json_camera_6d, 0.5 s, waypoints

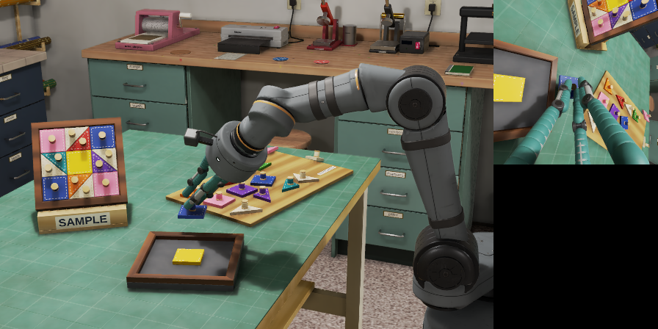R -107 66 1452, -53 53 67, -55 -81 20, 16. Camera 641, -2 -94 -34
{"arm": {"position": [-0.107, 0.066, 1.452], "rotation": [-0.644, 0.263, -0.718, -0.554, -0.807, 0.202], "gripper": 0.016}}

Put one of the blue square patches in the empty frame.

{"arm": {"position": [-0.151, 0.094, 1.396], "rotation": [-0.637, 0.261, -0.726, -0.553, -0.810, 0.194], "gripper": 0.000}}
